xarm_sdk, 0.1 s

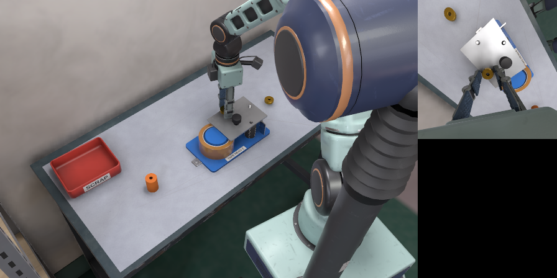R 511 -26 91, 0 -1 -100, -98 21 0, 37. Base. Camera -235 428 997, 56 -30 -77, -47 -88 0
arm.set_servo_cartesian([511.2, -26.2, 91.3, -179.7, -0.5, -102.1])
arm.set_gripper_position(227)
base.move(0.0, 0.0, 0.0)

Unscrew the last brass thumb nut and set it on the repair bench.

arm.set_servo_cartesian([511.0, -26.1, 92.0, -179.4, -0.1, -131.8])
base.move(-0.1, 0.0, 0.0)
